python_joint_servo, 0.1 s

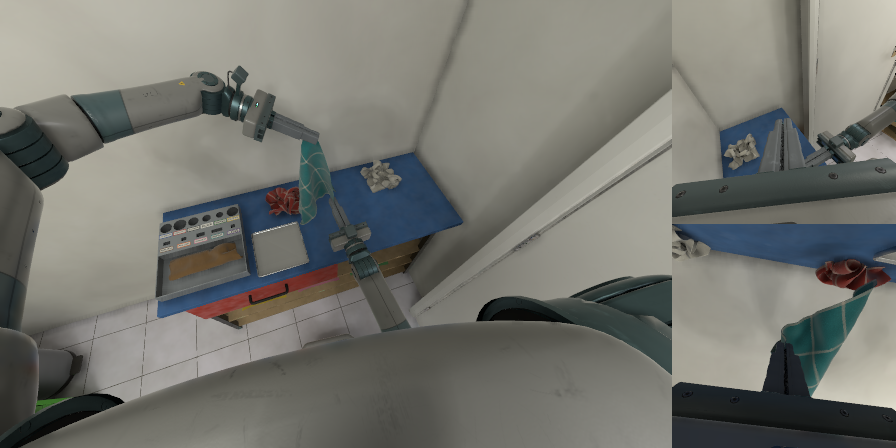R joints -10 -3 -10 95 -10 10 5, 612 -109 950, 98 18 9, -18 98 0, 2. L joints 86 25 -101 74 -22 54 -87, 650 -66 1194, -24 -87 -42, -96 26 1, 2. Torso joints 899. Base. Head -12 58. Camera 124 -14 1609, 51 -11 -85, -21 -98 0
right.servo_j([-0.175, -0.048, -0.172, 1.658, -0.170, 0.169, 0.094])
right.gripper.move(0.002)
left.servo_j([1.502, 0.430, -1.757, 1.293, -0.378, 0.937, -1.526])
left.gripper.move(0.002)
torso.move(0.899)
base.move(0.000, 0.000, 0.000)
head.move(-0.210, 1.014)

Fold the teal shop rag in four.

right.servo_j([-0.156, -0.058, -0.216, 1.636, -0.179, 0.165, 0.089])
right.gripper.move(0.000)
left.servo_j([1.514, 0.499, -1.778, 1.338, -0.360, 0.924, -1.539])
left.gripper.move(0.000)
base.move(0.001, -0.004, -0.028)
